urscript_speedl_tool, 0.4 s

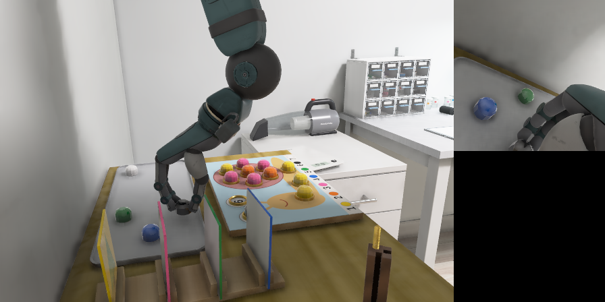R -80 249 514, -1 100 0, -94 -1 34, 19, tips 16 30 124, 22 65 125, 4 64 125. Camera 1085, -1 30 95, 100 4 0

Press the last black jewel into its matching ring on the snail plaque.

speedl(in_tool([-0.124, -0.129, -0.057, 0.00, 0.00, 0.37]), a=5)
rq_move(243)
set_thumb([0.000, 0.000, 0.000])
set_index([0.000, 0.000, 0.000])
set_middle([0.000, 0.000, 0.000])
